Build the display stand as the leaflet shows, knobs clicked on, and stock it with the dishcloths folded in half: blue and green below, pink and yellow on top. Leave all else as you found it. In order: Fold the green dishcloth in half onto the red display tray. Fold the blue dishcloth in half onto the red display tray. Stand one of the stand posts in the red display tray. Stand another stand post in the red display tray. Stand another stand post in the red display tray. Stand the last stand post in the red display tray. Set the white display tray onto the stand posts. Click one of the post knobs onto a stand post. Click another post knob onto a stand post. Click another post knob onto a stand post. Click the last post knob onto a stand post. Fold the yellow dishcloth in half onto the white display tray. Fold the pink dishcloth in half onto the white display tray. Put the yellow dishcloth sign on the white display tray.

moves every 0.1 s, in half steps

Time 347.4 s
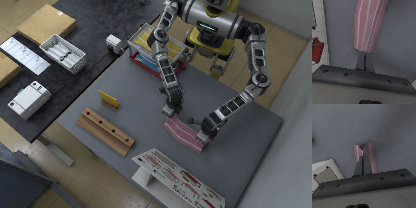C563 R521782377500600500562500579002e503719447 L559782346500600501562499579002e615728391

R501462502 L503462503
R503468501 L503468501
R503476501 L501478502
R501486502 L501486502
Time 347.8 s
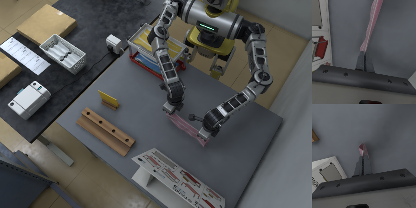C563 R522775378500600500562500579002e503715447 L559775347500600501562499579002e615725391

hold
hold
hold
hold
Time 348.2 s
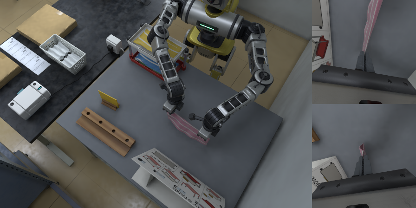C563 R521774378500600500562500579002e503715447 L559774347500600501562499579002e615724391

hold
hold
hold
hold
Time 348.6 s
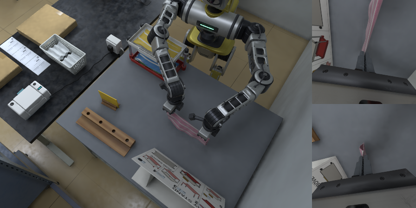C563 R521774378500600500562500579002e503715447 L559774347500600501562499579002e615724391

hold
hold
hold
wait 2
R500498500 L500498500
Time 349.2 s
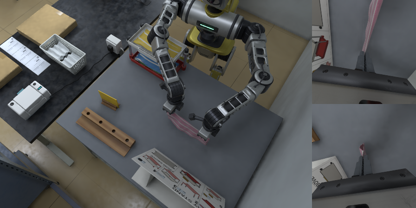C563 R521774378500600500562500579002e503715447 L559774347500600501562499579002e615724391

R499494503 L499494503
R498486505500498500500 L499486509499498498500
R496474512 L498474516
R495464519500496500500 L498464522500496500500
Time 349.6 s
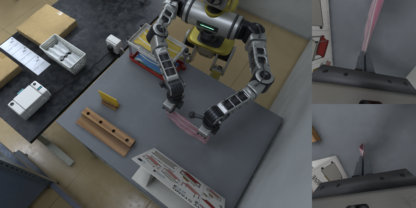C563 R521771379500600500561500579002e502713449 L559771349501600501561499579002e616723391

R493454525500496500500 L497454529e514474503
R494448526502496499500 L497448534500496500500e515468505
R494446526502494499500 L497446536500494500500
R493446525500494500500 L497446534500494500500
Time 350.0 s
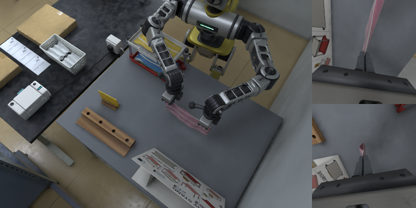C563 R520760385500600500558500582002e496705453 L558760356501600500558499582002e619717392

R494446526500496500500 L495446535500496500500
R494446526502496499500 L495446535502496499500
R491448525502494499500 L497446534502494499500
R492448527500494500500 L497448534500494500500
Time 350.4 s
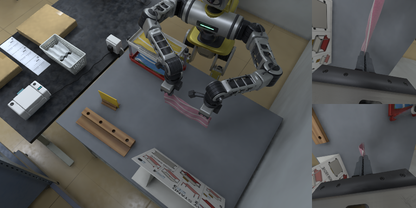C563 R518748390500600500555500584002e493699458 L557748363501600501555499584002e620712393

R494448528500496500500e491466525 L497448536500496500500e504466509
R494448526500496500500 L496448536500496500500e502456514
R493452529500494500500 L495452539500494500500e502456516
R490458534502494499500 L494458544500494500500e505458517
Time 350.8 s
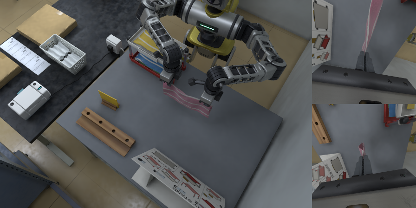C563 R516736397500600500551500586002e490692463 L557736372501600500551500586002e621703396

R489466537502492499500 L494466548500492500500e506466515
R489474541500490500500 L494474554502492499500e507474512
R488480544500492500500 L496478558502492499500e508470514
R487482547500492500500 L494482559500490500500e509470516
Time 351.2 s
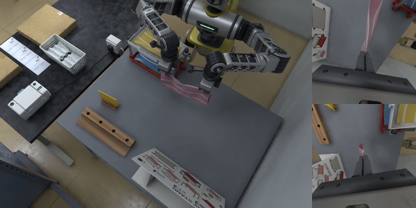C563 R514730406500600500546500589002e484688471 L555730384501600500546499589002e622696399

R487482547500490500500 L493484561500490500500e506476515
R489484546502490499500 L493484561500492500500e503482512
R489488548502492499500 L493486561501492502500e502484510
R488492548500492500500 L493490561503490501500e499484509
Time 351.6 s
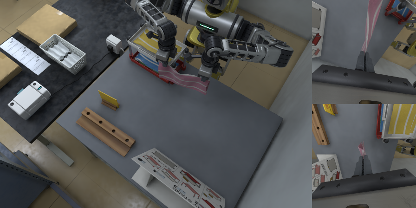C563 R511727416500600500540500592002e478687479 L554727397500600500539500592002e623691402

R485494547500490500500 L494492563502490499500e498484510
R487496547503490501500 L494496563500492500500e496484510
R488498548503490501500 L494500563500492500500e494484511
R488498548500490500500 L494500563500490500500e492484512
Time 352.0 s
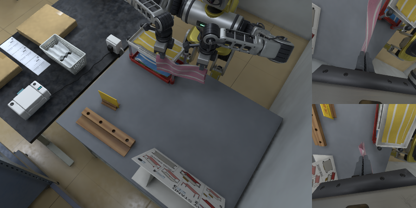C563 R508726427500600500532500595002e472686487 L553726411501600500533500595002e622687404

R486500549500492500500 L492498564500490500500e490482513
R488500548502492499500 L492500564502492499500e486482514
R488500548502490499500 L494500563502492499500
R488500548500490500500 L494500563500490500500
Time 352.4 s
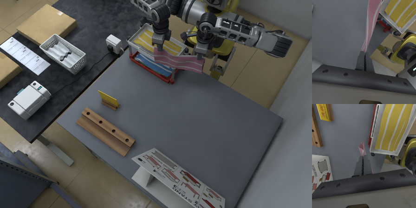C563 R505726438500600500526500597002e467688496 L551726426501600500526500597002e619683407

R488500548500490500500 L494500563500490500500
R486500549502490499500 L494500563500492500500
R486500549502492499500 L494500563500492500500
R487500547500492500500 L494500563500490500500
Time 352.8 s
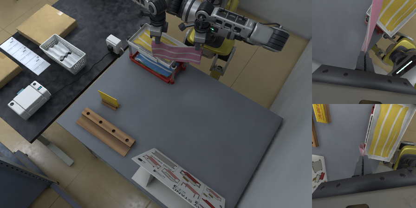C563 R502726449500600500519500598002e462691505 L550726440501600499519501598002e615679412

R489500541500492500500 L493500557503492501500
R491500536502492499500 L494500548503494501500
R494500526 L497500534500496500500
R495500515501498502500 L498500520500496500500
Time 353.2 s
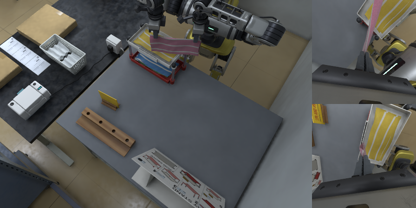C563 R500726457501600500514500599002e460694512 L548726451500600500514500599002e611676415

R498500505501498502500 L499500509
hold
R500500500
hold
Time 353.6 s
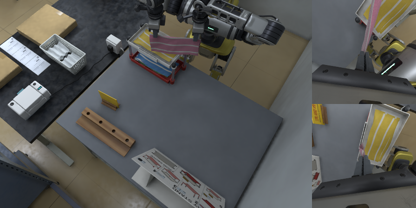C563 R500726458500600501513499599002e460694512 L548726452500600500513500599002e611675416

hold
hold
B500500498
B498500491
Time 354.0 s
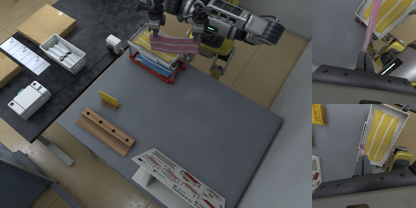C563 R500726458500600501513499599002e460694512 L548726452500600500513500599002e611675416

B496500478
R499498503 B493500464
B490500452
B488501442
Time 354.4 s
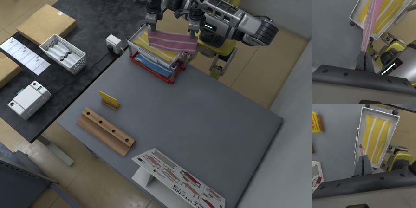C563 R497726469500600501523499597002e463694527 L545726458500600500523500597002e603675416

R501500502 B488501434
B487501430
L498500501 B487501430
B487501432
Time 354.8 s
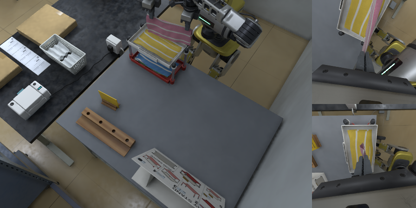C563 R495726489500600501541499591002e474694556 L540726469501600500540500591002e587675417

B488501437
R500500500 B490500446
B492500457
B494500470
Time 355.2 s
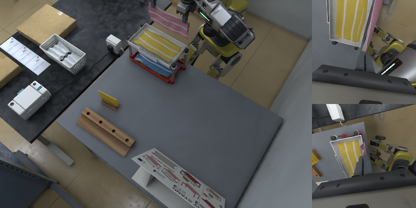C563 R497726511500600501558499582002e487694577 L537726482500600500558500582002e575675421

L501500497 B497500484
R500500496
R498500496
hold
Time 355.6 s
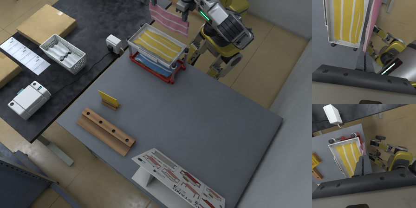C563 R498726513500600501560499580002e490694580 L537726484500600500560500580002e573675422

hold
hold
hold
hold
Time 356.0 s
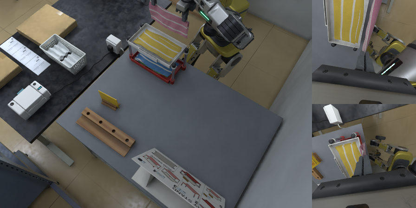C563 R498726513500600501560499580002e490694580 L537726484500600500560500580002e573675422

hold
hold
hold
hold
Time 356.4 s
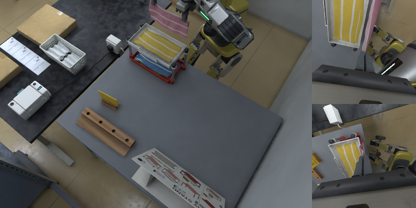C563 R498726513500600501560499580002e490694580 L537726484500600500560500580002e574675422

hold
hold
hold
hold
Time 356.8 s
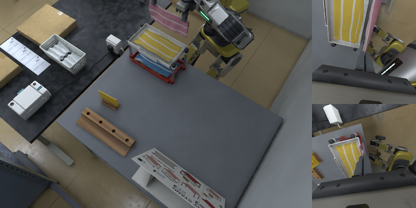C563 R498726513500600501560499580002e490694580 L537726484500600500560500580002e574675422

R500504500 L500504500
R500508500 L500508500
R500514500 L500514500
R500520500 L500520500
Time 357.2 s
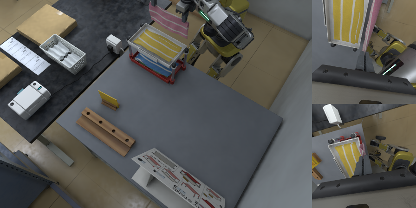C563 R498727513500600501560499580002e489695581 L537727484500600500560500580002e573676422

R500526500 L501526502
R502530499 L503530501
R502530499498500501500 L503530501
R500530500 L500530500
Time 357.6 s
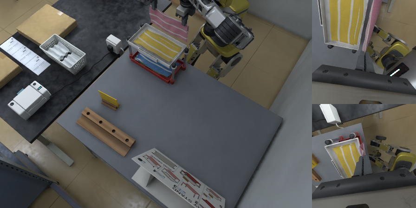C563 R498734513500600500560500580002e488698582 L537734484500600500560500580002e571678421

R500530500 L499530498
R497528497500498500500 L498528496e498504496
R494526492 L495526493
R493526488502500499500 L492524490502500499500
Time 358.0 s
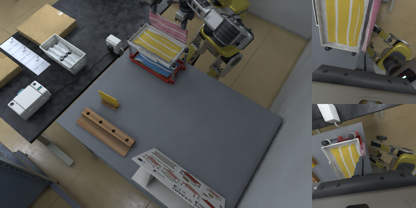C563 R498740512500600500559500580002e487700582 L537740483500600500560500580002e570679420

R490524487503500497500 L489524485504500498500
R487522484 L489522483504500498500
R489522483502500499500e494498485 L489522483504500498500
R489522485504500498500 L488522486
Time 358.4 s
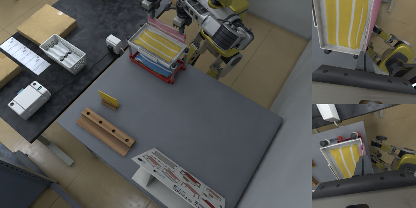C563 R495745509502600502559497580002e485701578 L534745480502600503560497580002e569683416

R489522483 L487522484502500499500
R487522484502500499500 L489522483501500497500
R487520484504500498500 L489522483503500497500
R489520483 L487520484
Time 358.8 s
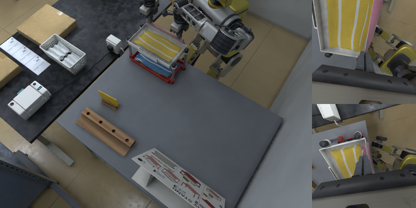C563 R493750506503600504559495580002e483702574 L532750477503600504560495580002e568687413

R486518482503502497500 L486518482504500498500
R486516482505500496500 L486514482506500498500
R486514482505500496500 L485514480505500496500
R485510480505500496500 L485512480505500496500e502512488
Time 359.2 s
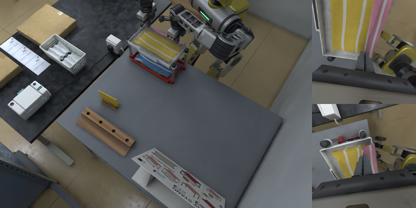C563 R489754501506600508559490580002e481703569 L528754472506600508560490580002e567691410

R485510480505500496500 L485510480505500496500
R485510480506500498500 L485508480505500496500
R485508480506500498500 L485508480507500495500
R485508480507500495500 L485508480507500495500
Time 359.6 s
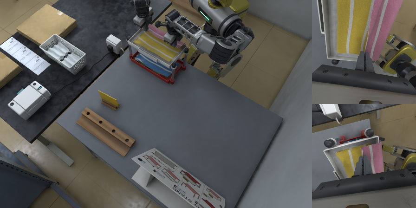C563 R486756497509599512559485579002e480703562 L525756468509599512559485579002e567695407

R485510480507500495500 L487510479505500496500
R485510480505500496500 L485510480506500498500
R485508480505500496500 L485508480507500497500
R486508482507500495500e500498468 L485508480507500495500
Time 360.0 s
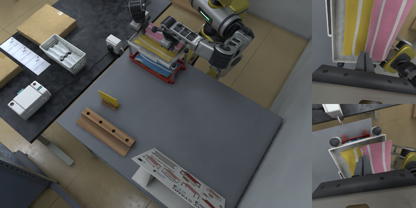C563 R483758492513598516558479579002e479705555 L522758463512598517559479578002e567699404

R486508482507500495500 L486508482506500493500
R486506482507500497500 L486508482507500495500
R486508482508500494500 L486508482507500495500
R488508481507500495500 L488508481507500495500
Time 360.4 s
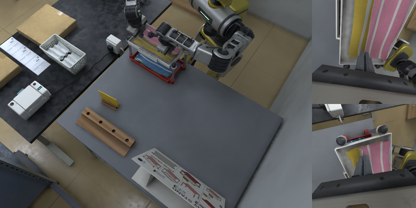C563 R480760488517596522557472577002e479705548 L519760459516596522558472577002e567703403

R489508483507500495500 L489508483507500495500
R489508485507500495500 L489508485507500495500
R490510487507500495500 L490510487507500495500
R491510489506500498500 L491510489505498496500e497508499
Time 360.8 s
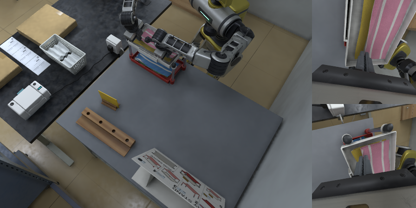C563 R477762485520594527556466576002e479707541 L516762456520594527556466575002e566707402

R492508490504500498500 L492508490503500497500e498504501
R492508492504500498500 L493506494504500498500e497508499
R496506495504500498500 L496506495e499506498
R498502496 L498504496502500499500e500500500
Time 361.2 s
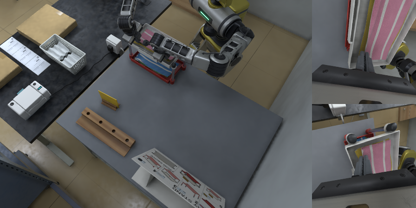C563 R476763483522593530555463575002e479709537 L515763454522593530555463575002e565708402

R499500498 L499500498e498500501
hold
hold
hold
R500500500499500498518 L500500500500500500518
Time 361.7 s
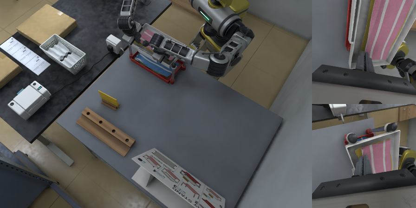C563 R476763483522593530555463575002e479709536 L515763454522593530555463574002e565708402

hold
hold
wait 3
R500498500 L500498500
R499492498 L499492498
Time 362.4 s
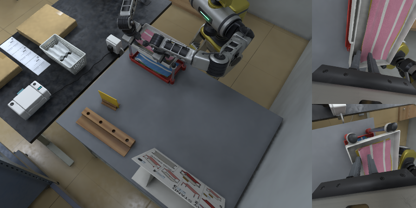C563 R476763483522593530555463575020e479709537 L515763454522593530555463574020e565708402

R496484495 L496484495
R495478493e508482488 L495478493
R494474492e514472486 L494474492
R494470490e513476484 L494470490
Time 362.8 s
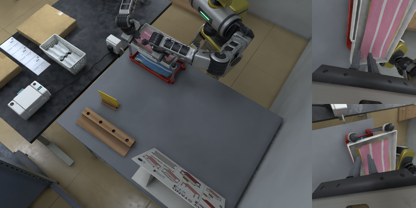C563 R475759481522593530555463575020e481705535 L514759452522593530555463574020e565706402

R494468490e513480484 L492468490
R492470490e515478483 L492470490
R495478493e511482485 L495478493
R498490496e506490493 L498490496
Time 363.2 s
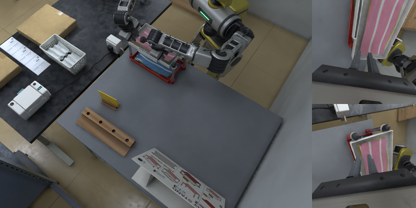C563 R473752479522593530555463575020e484701531 L512752450522593530555463574020e565704403

hold
hold
hold
B501500503
B502500512
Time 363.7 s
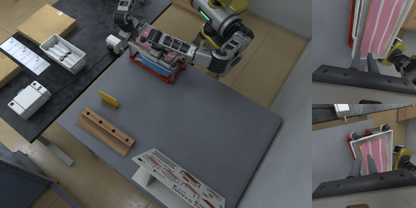C563 R473752479522593530555463575020e484700531 L512752450522593530555463575020e566704403

B503500525
R501500497 B504500539
L501500497 B506500550
B507501559
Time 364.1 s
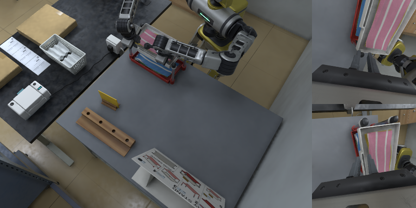C563 R476752465519593532546463581020e481700518 L518752441518593532546463580020e576704400

R499500498 B508501565
L502500499 B509500570
B509500573
R500500500 B509501573
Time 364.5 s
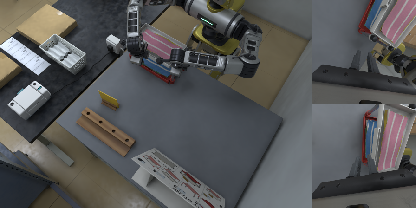C563 R486752439512593535528463589020e479701492 L532752425511593536528463588020e598704398

B509501569
B508500564
B507500557
B506500547
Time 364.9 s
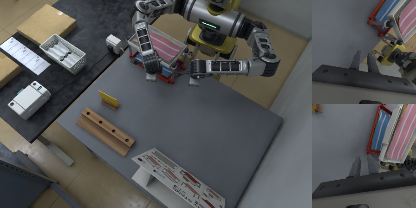C563 R500752418504593537510463592020e483701468 L548752413504593537510463592020e618704400

B504501536
R498500501 L498500501 B503501524
R499500503 B501500511
R497500503 L496500502
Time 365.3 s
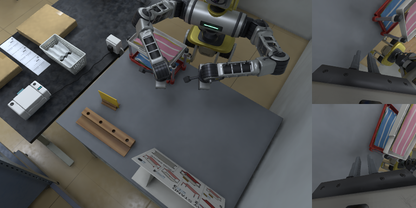C563 R507752410501593537502463593020e486700459 L555752409501593537503463593020e626704401

hold
R500500500
hold
hold
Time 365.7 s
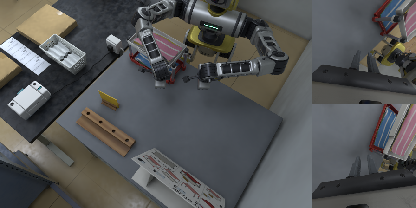C563 R506752411501593537502463593020e485700460 L555752409501593537503463593020e625704402

hold
R492502501498502501500
R481506501496504502500
R461510501492508501500
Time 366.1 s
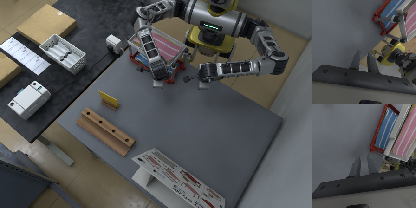C563 R503753411501594535505465593020e484701461 L555752409501593537503463593020e625704402

R446514501488512503500
R434518502486516504500
R425520501484516504500
R421522502484516504500
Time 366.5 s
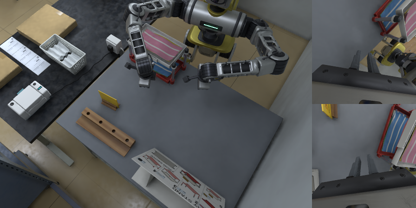C563 R490757411502597526515474595020e475702468 L555752409501593537503463593020e625704402

R421522502484518502503
R421522502484518502500e467506540
R423522502484518504500
R422520500483518505500
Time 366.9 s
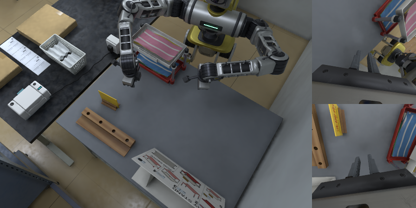C563 R470762412503599512531488594023e468704476 L555752409501593537503463593020e625704402

R420522501483516505500
R419522499484516504500
R422522495486516504500
R424524490493514503500
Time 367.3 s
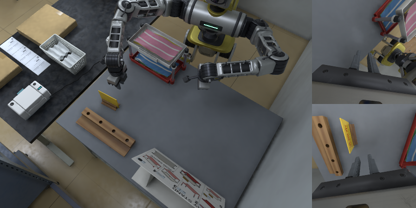C563 R455767411501600501541498591023e462708482 L555752409501593537503463593020e625704402

R427526485496510502500
R434530482498508501500
R441530483501508502500
R458528487501506502500
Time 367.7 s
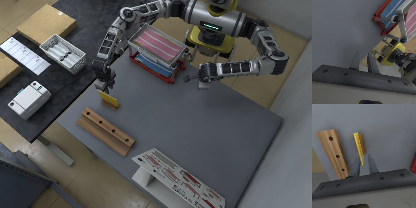C563 R438774408500600500548500588023e464715476 L555752409501593537503463593020e625704402

R472524490
R484518494
R494512496500500500500
R497504499
